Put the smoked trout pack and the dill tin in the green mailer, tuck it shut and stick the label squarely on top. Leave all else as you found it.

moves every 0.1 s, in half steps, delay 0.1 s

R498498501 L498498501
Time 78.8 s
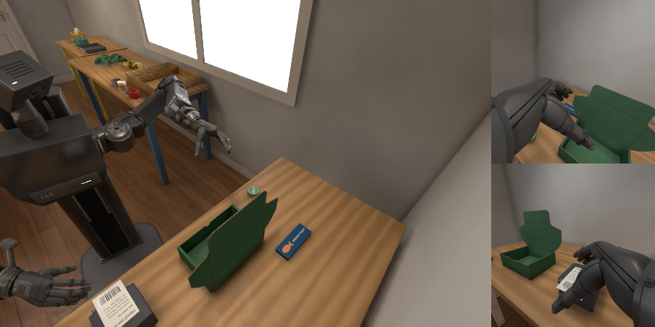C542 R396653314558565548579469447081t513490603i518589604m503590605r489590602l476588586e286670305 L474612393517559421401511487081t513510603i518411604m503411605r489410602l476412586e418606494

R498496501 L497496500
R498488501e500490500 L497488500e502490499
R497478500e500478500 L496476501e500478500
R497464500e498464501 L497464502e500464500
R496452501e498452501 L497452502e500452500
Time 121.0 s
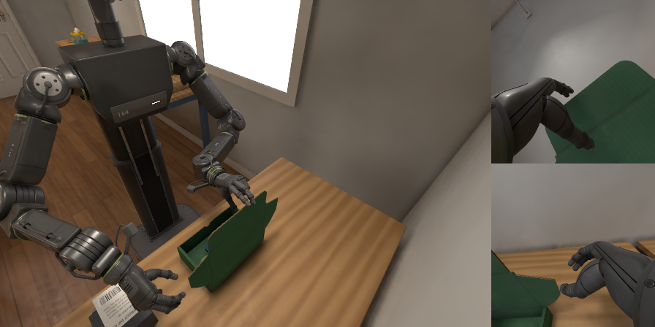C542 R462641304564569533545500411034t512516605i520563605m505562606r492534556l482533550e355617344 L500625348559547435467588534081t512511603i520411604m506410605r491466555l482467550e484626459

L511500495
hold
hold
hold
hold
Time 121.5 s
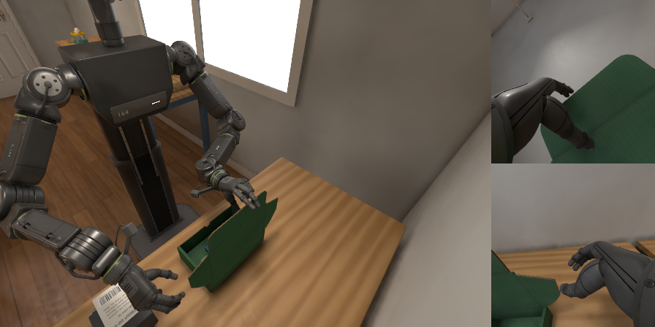C542 R461641304564569533545500411034t512516605i520563605m505562606r492534556l482533550e355617344 L501625347560546435469589534081t512511603i520411604m506410605r491466555l482467550e484626458

hold
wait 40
L502516503493498493500
L502530503484498484500
L501538502479500481500
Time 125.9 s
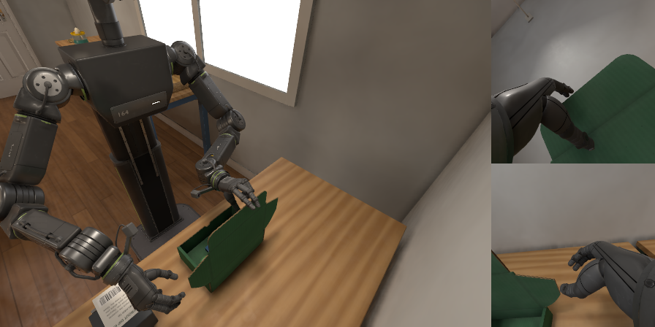C542 R461641304564569533545500411034t512516605i520563605m505562606r492534556l482533550e355617344 L502626347561544434470590532081t512511603i520411604m506410605r491466555l482467550e483626458

L497534502476500477500
L491526509476500477500
L484522516475500476500
L475522523476502477500i500507503
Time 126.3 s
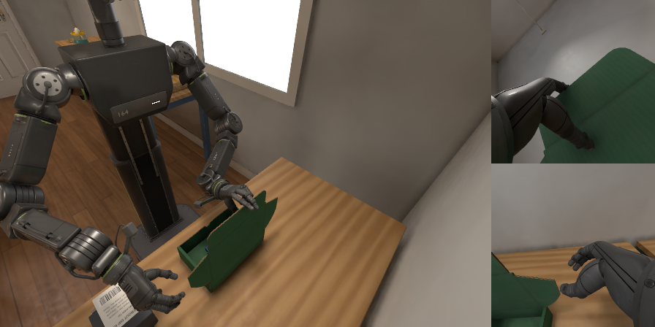C542 R461641304564569532545500411034t512516605i520563605m505562606r492534556l482533550e355617344 L501630347566527430481596519081t512511603i520404601m506410605r491466555l482467550e480628456

L468524530480502480500i500510504
L461536538i500513505e471526518
L454548543i500516506e458538530
L456564541503500500500t501500501i499519508e451542535
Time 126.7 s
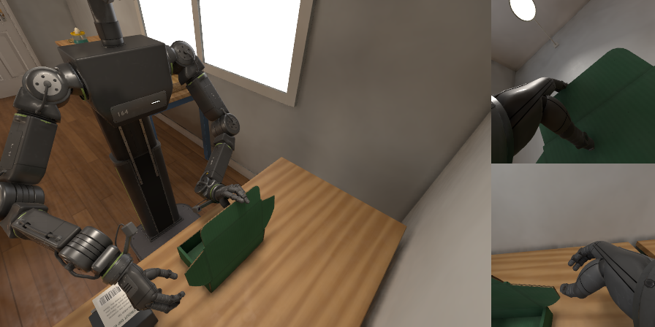C542 R461641304564569532545500411034t512516605i520563605m505562606r492534556l482533550e355617344 L496633352567513427491599509081t512511603i520399599m506410605r491466555l482467550e477631459

L462576537510498507500i499523509
L472576533520498518500i499526510m500502501
L477560529529498526500i500520505m500501500
L481548526534500530500i500513503
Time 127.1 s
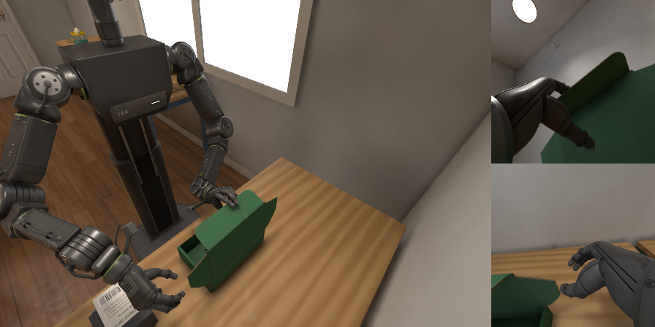C542 R462641304564569533545500411034t512516605i520563605m505562606r492534556l482533550e355617344 L490644358567520429486598515081t513511603i520416606m506410605r491466555l482467550e471637465

R496496505 L487542519536500533500i500508502
L495536511535500532500i500507501
L501524504531500529500i499507501
L497490507524502523500i499505501
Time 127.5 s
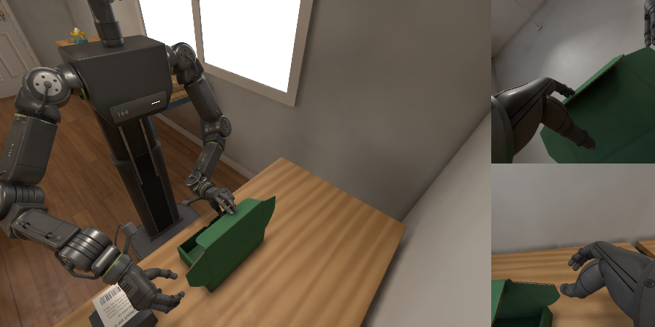C542 R461640304564569532545500411034t512516605i520563605m505562606r492534556l482533550e355617344 L488651360562544435470590532081t513511603i521417606m505411605r491466555l482467550e469638470

L494454509517502517500i499502500
L498426504514502512500i499499500
L508414497510500510500i500496499e521488492
L511424492i500494498
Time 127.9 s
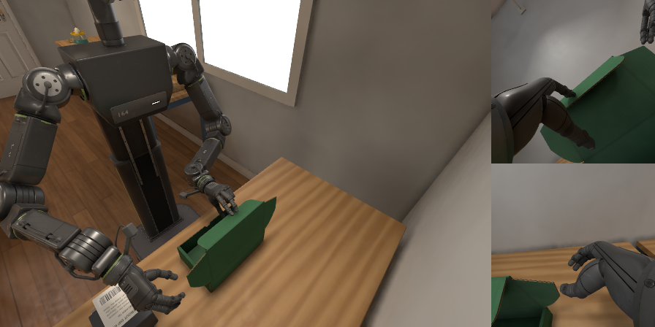C542 R461641304564569533545500411034t512516605i520563605m505562606r492534556l482533550e355617344 L487644361556556439462583541081t513511603i520420607m505411605r491466555l482467550e470638472

L510444493505500504500i500494498
L507466495i500493498
L503482500i500493498
hold
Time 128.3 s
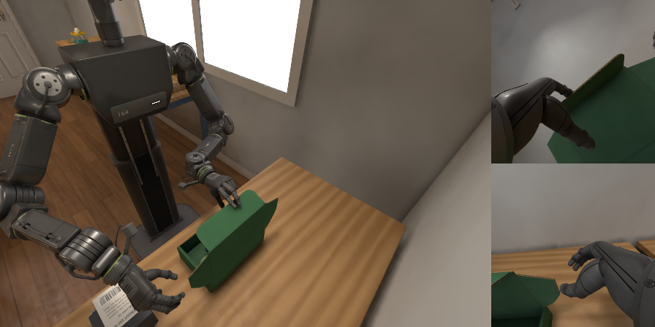C542 R461641304564569533545500411034t512516605i520563605m505562606r492534556l482533550e355617344 L489636359555559441460581543081t513511603i519415606m505411605r491466555l482467550e473636470

hold
hold
hold
L515486528497500517500t499493501i500503501m500503500
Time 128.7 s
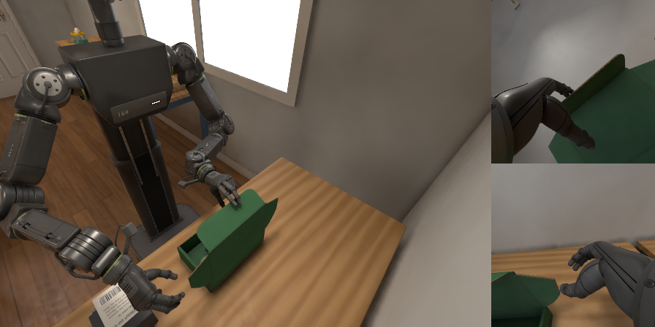C542 R461641304564569533545500411034t512516605i520563605m505562606r492534556l482533550e355617344 L489635360555559441460581543081t513511603i519411604m505411605r491466555l482467550e473636470

L531474554496500532500t499487501i500508501m500509500
L547474572497500544500t500484501i500512501m500513500e538482564
L555480576495500548500t500487500i500511500m500513500e543474570
L561488575496500550500t500488500i501510499m500512500
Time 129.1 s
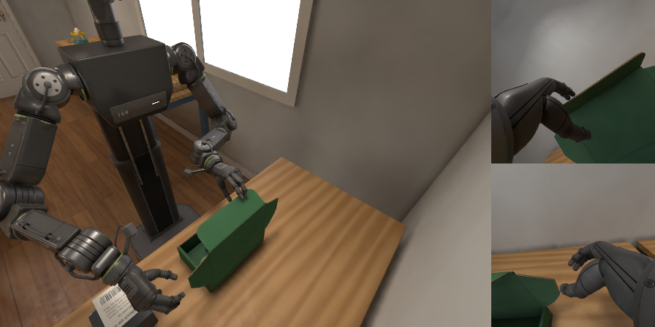C542 R461641304564569533545500411034t512516605i520563605m505562606r492534556l482533550e355617344 L495632369542568440444572542060t513495604i519423606m505423605r491466555l482467550e478634479

L564492572494500551500t500493500i501510500m500512500
L568496567494500551500t500492500i500511500m500512500
L573500564494500551500t500491499i500502500m500501500
L580502556494500551500t501477495i499507499m500506498r500500498l501500499e549444561
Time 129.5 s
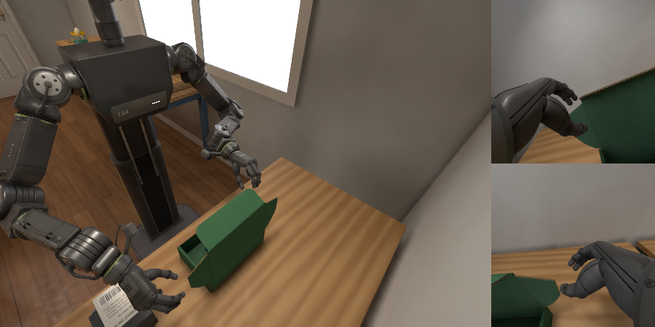C542 R461641304564569533545500411034t512516605i520563605m505562606r492534556l482533550e355617344 L505632379521576438426554541038t513485604i520434606m505435605r491466555l482467550e484628490

L584504548494500551500t504463487i499515497m499514496l501500498
L588508538494500551500t500501501i500502500m500501500r500500501l500500501
L591512528496500552500t499516504i500499501m500498502r500500501l500500501
L589516515496500552500
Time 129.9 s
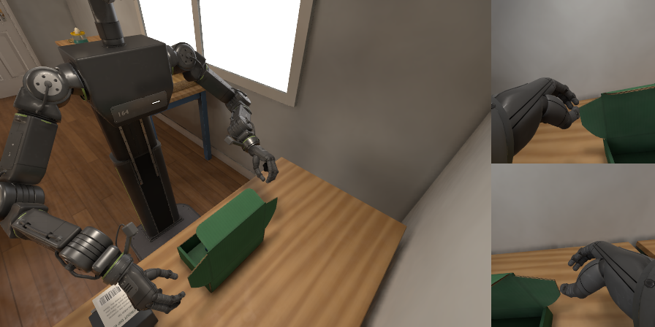C542 R461641304564569532545500411034t512516605i520563605m505562606r492534556l482533550e355617344 L519634385499577436414532540020t513472603i520439605m505439604r491466555l482467550e492619498

L584518504494500551500i500498500
L568522486495498548500
L553526472496498542500
L534522468498498531500
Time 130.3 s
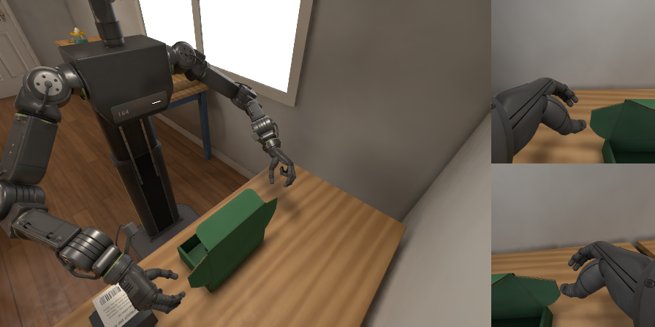C542 R462641304564570532545500411034t512516605i520563605m505562606r492534556l482533550e355617344 L530638384478572434409508540034t512484605i520437605m505437605r491466555l482467550e497613495

L521516475498500521500
L510508486498500511500
hold
hold
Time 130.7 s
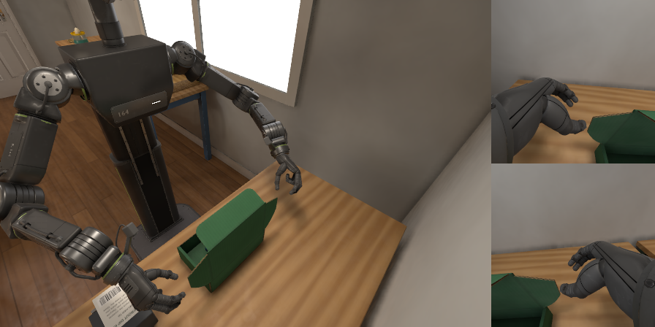C542 R461641304564569532545500411034t512516605i520563605m505562606r492534556l482533550e355617344 L533640380472569434408500539035t512484605i520437605m505437605r491466555l482467550e499613490

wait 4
L496500501
hold
hold
hold
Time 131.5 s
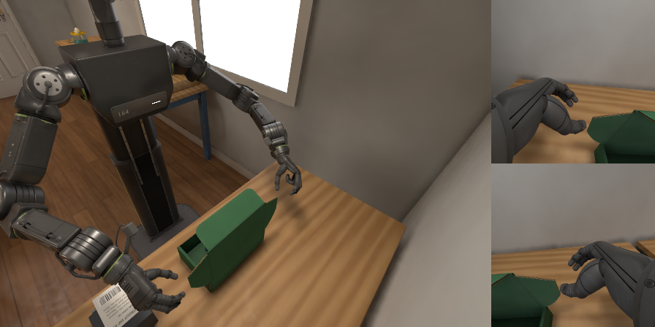C542 R461641304564569532545500411034t512516605i520563605m505562606r492534556l482533550e355617344 L533640380472569434408500539035t512484605i520437605m505437605r491466555l482467550e499613490

R511512519t500504500i500497500m500496500 L481516487t500496500i500502500m500503500
R521526536t500506500i500495500m500494500 L463532472t500494500i500504500m500505500
R530534545t500506500 L456540465m500506500
R529532541t500506500i500495500m500494499 L461536466t500495500i500504500m500506500
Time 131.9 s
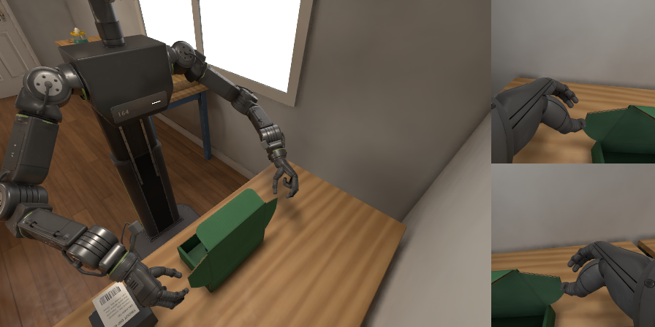C542 R464644308564569532545500411025t512521605i520559605m505557606r492534556l482533550e356620346 L528644377472569434408500539026t513479605i520440605m505441606r491466555l482467550e496617487

R522524531t500505500i500495500m500494500 L473526475t500495500i500504500m500506500
R515516521t500505500i500495500m500494500 L481516484i500504500m500506500
R508508514500506497500t500505500i500495500m500495500 L487508492498494501500t500496500i500504500m500506500
R501504509500512497500t500505500i500495500m500494500 L492502499498490501500t500495500i500504501m500506500
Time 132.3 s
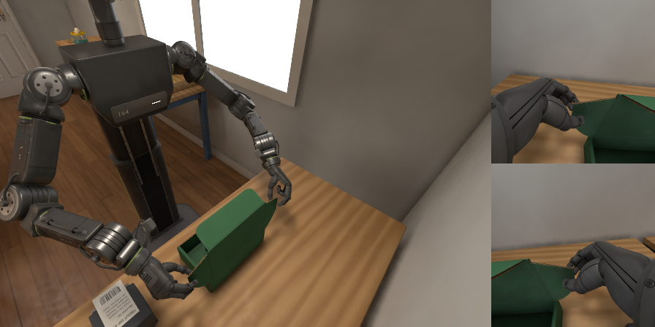C542 R468647312565569532544500410013t512526605i520553605m505551606r492534556l482533550e359622348 L525648373472569434408500539016t513475605i520445605m505448606r491466555l482467550e494620484

R499500506502516496500t500505500i500495500m500494500 L496500501497484502500t500495500i500504501m500506500e488514494
R498500504503516498500t500505500i500495500m500494500 L497498502497482502500t500495500i500505500m500506500
R498500504503518498500t500506500i500494500m500494499 L497500502497482502500t500495500i500507500m500506500
R498502504503518498500t500501500i500494500m500499499 L497502502497482502500t500495500i500507499m500501499
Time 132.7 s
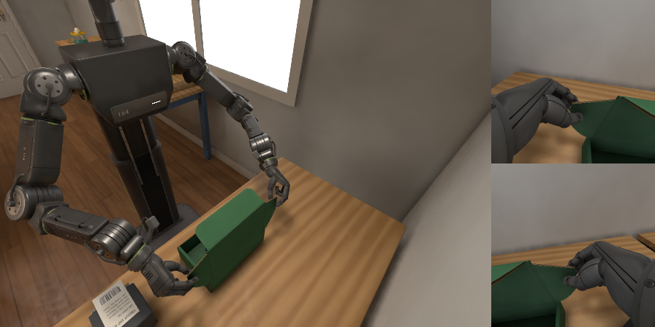C542 R468648312568568527536501407004t512530605i520547606m505546607r492534556l482533550e359626351 L525648373477568430405499530006t513470605i520450606m505454607r491466555l482467550e492622484

R496504505502522496500t500502499m500497499 L493504505497478502500t500500499i500506500
R494506509504526495500t501508497i500498498m499494497r500500499l500500499 L492506506495474503500t500496499i500502499m500505498
R489506515504532495500t502513496i499497498m499491496r500500498l500500498 L484508509495470503500t501492497i499503498m499509497r500500499l500500499
R484506522504536495500t502516494i499497497m499490495r500500497 L478506514492464503500t501486495i499504497m499510496r500500497l501500498
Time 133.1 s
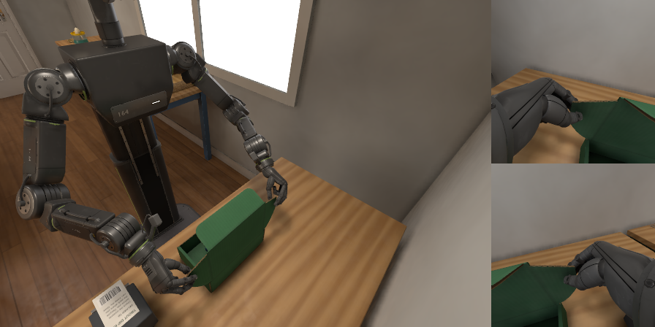C542 R467648313573566519524502403000t512532605i520543605m505546607r492534555l482533549e360630357 L524649374485566426402498518002t513469605i519456605m506453606r491466555l482467550e487627483

R482506530503540493500t502515495l501500498e507546569 L469506515494460502500t501485495i499504498m499510495
R481506536503542493500m499489495r500500498l501500498e511548578 L462506515494458502500m499511495l501500498
R484506543501542492500t502513495m499488494r500500498 L455506513493458500500t502487495r500500498l501500498
R490506551501542492500i499496499r500500498l500500498 L449504507493458500500m498512494r500500498
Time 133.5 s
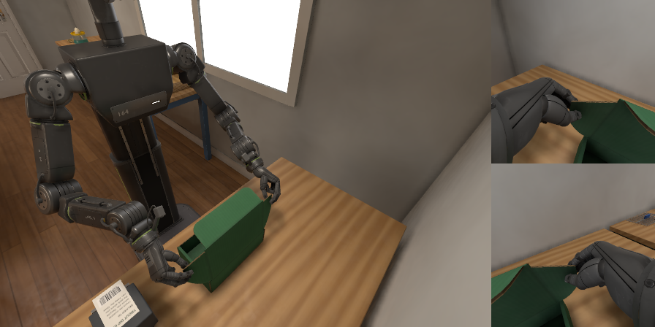C542 R464648317578563503502502400000t511534604i520544604m506548607r492534552l483533547e361638368 L519649376502563423400497496000t512466604i519456604m506452607r492466552l483467547e476635482

R498504558501540494500 L442504498493460500500t503489496i499504498r500500498l500500498
R505502563501534494500t503510496r500500498l500500498e533526577 L439502490493466500500
R516502560500524497500i498493498r500500498e524514544 L442502480496476501500t503490497i499506498r500500498l500500498
R524500554e517504513 L447500471
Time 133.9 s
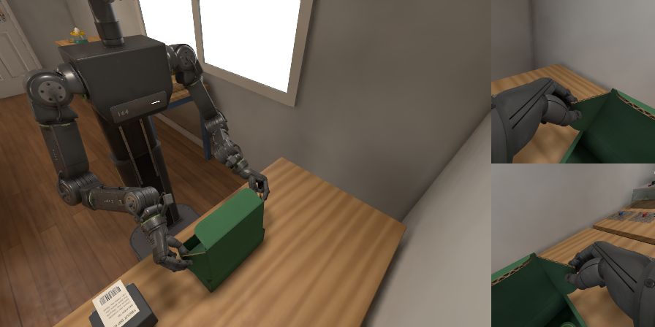C542 R464649326579560488483503402000t513534604i520545605m506544605r492533550l482533545e366643381 L511649376517560422403497477000t513467604i519455604m504456605r492467550l482467545e464641476

R527500545t501512496m498492496r500501498l500501498e515498497 L458500469t501488496m501508497r500499498l500499498
R526500533e513496491 L467498472t500487495m501505498
R519500523t499514495i499495497e510496490 L478498479
hold
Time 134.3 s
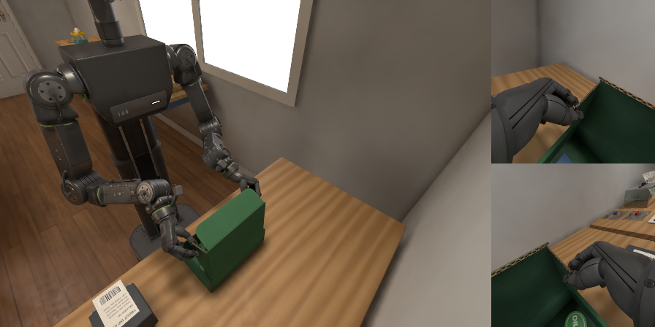C542 R467649331578560485479503402002t515531605i519547606m505544606r492534548l482534543e368642381 L506649372520560423404497473001t516468605i520453606m505456606r492466548l482466543e460642472

Ri500493497m500493497r499501499l500501499 L490500490t496487495r500499499l500499499
R506502508502496499500
Rt497514495
hold
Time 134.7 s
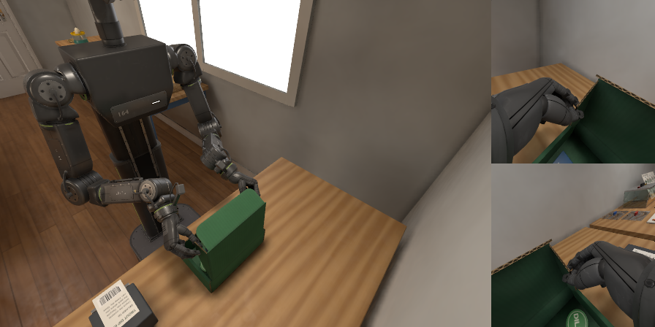C542 R468649331578560484479503402003t516532605i520549606m506545606r491535547l482535542e368642380 L506649372520560423404497472002t516468605i520452606m505455606r492465547l482465543e460642471

Rt495514495r500501500 Lt495487495r499499499
hold
R501504512499496496500t494512495 L487506499497506500500t494488495i498509496m500506497
R496510518497498495500m498493497 L481510504495506496500t493489496
R487520527493500490500t493511496 L472518513493506493500m500505498e488506531
R481528531492500489500i499492497 L467526519490504490500t494489496i499509497e482508540
